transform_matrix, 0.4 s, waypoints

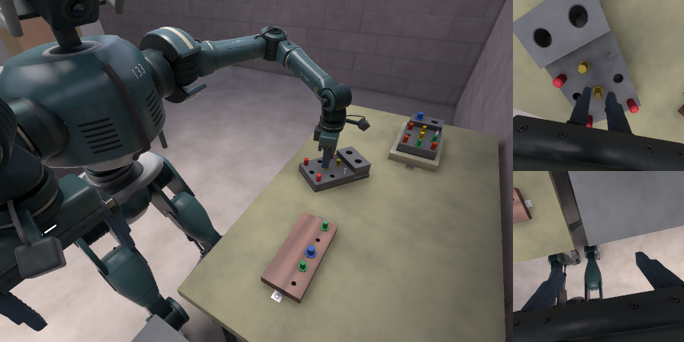R 339 -242 276, 0 0 -100, 0 -100 0, 110. L 432 390 61, 0 0 -100, 21 -98 -1, 24. Base. Camera 625 -264 582, -44 63 -64, 84 54 -5
right matrix: 1.000 0.000 0.000 0.339 0.000 -1.000 0.000 -0.242 0.000 0.000 -1.000 0.276; gripper: 0.110
left matrix: 0.977 0.213 -0.001 0.432 0.213 -0.977 0.005 0.390 0.000 -0.005 -1.000 0.061; gripper: 0.024
base: 0.000 0.000 0.000

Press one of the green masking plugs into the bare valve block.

right matrix: 1.000 0.000 0.000 0.339 0.000 -1.000 0.000 -0.242 0.000 0.000 -1.000 0.275
left matrix: 0.977 0.214 -0.001 0.459 0.214 -0.977 0.006 0.320 0.000 -0.006 -1.000 0.096; gripper: 0.027
